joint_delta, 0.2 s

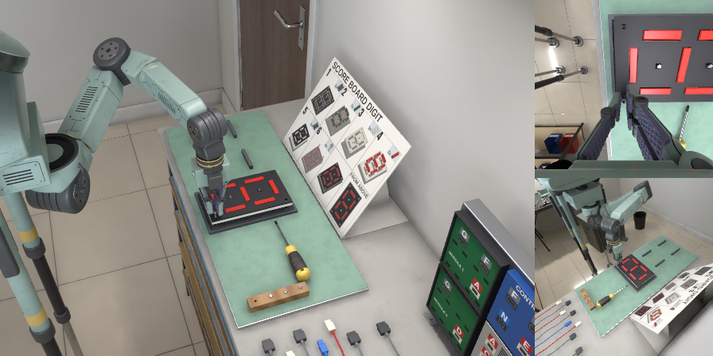R joints -59 111 76 129 66 87 -161, 569 -65 81, 0 0 -100, 100 -2 0, 8. Torso joints 618. Base. Camera 333 -1082 1115, 26 69 -67, 94 -34 0

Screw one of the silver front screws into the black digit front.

R501498506503506496499493 B500500500
